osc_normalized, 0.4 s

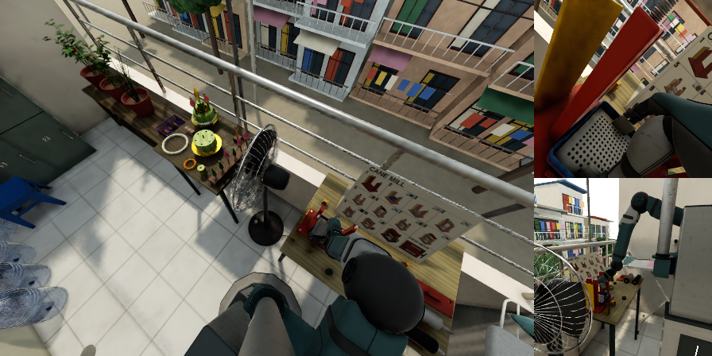R 18 547 44, 0 1 -100, -5 100 1, 96, tips 16 -13 123, 21 106 124, 4 105 125. Base. Head 125 61. Camera -98 227 895, -28 40 -87, 82 57 0

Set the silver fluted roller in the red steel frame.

[0.000, 0.001, 0.011, 0.000, 0.000, 0.000, -1.00, 0.000, 0.011, -0.002, 0.000, -0.007, 0.002, 0.000, 0.000, 0.000, 0.000, 0.000, 0.000, 0.000, 0.000]
